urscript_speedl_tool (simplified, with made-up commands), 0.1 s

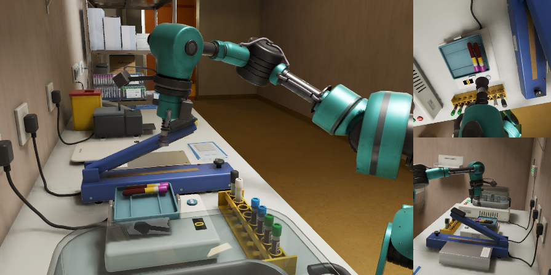R -80 201 609, -17 98 -4, -17 1 98, 40. Camera 376, 0 29 96, 100 -2 0

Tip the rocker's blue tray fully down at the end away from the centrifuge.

speedl(in_tool([0.164, 0.011, 0.141, 0.01, 0.00, 0.53]), a=5)
rq_move(0)
